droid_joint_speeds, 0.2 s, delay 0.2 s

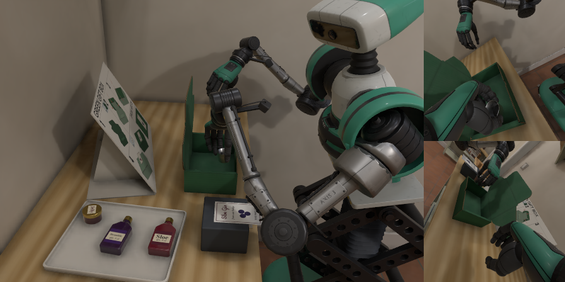R joints 7 46 34 126 86 -91 -45, 424 -333 143, 27 0 -96, 49 86 14, 30, tips 15 25 124, 21 69 125, 4 70 125, -12 70 122, -28 72 109. L joints 56 22 -39 118 69 -99 -12, 404 -3 116, -6 8 -100, -14 99 9, 28, tips 15 -26 124, 22 -67 125, 4 -70 126, -12 -63 122, -28 -65 109. Torso joints 177. Base. Camera 432 921 671, 1 -87 -49, -100 -4 4

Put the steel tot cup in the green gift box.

[0.00, 0.00, 0.00, 0.00, 0.00, 0.00, 0.00, 0.69, 0.000, 0.000, 0.000, 0.000, 0.000, 0.000, 0.000, 0.000, 0.000, 0.000, 0.000, 0.000, 0.000, 0.000, 0.000, 0.02, -0.04, -0.02, -0.04, 0.01, 0.00, -0.05, 0.86, -0.010, 0.013, 0.005, -0.002, -0.013, 0.004, 0.000, 0.000, 0.000, 0.000, 0.000, 0.000, 0.000, 0.000, 0.000, 0.000, 0.000, 0.000, 0.00]
